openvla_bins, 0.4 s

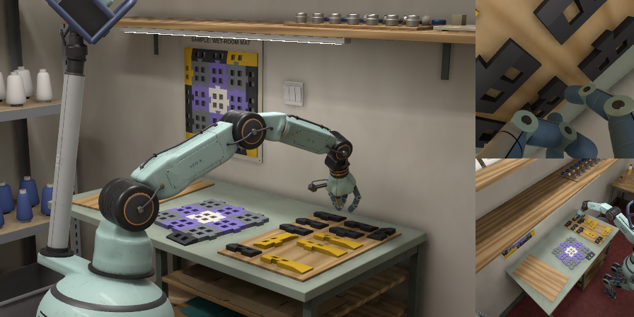R 338 163 2246, 17 79 59, 38 -60 70, 31, tips 0 28 103, 18 10 147, -18 11 147. Base. Camera 749, 0 -97 -23

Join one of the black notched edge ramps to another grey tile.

165 135 135 133 179 138 54 128 128 128 128 128 128 128 128 128 128 128 128
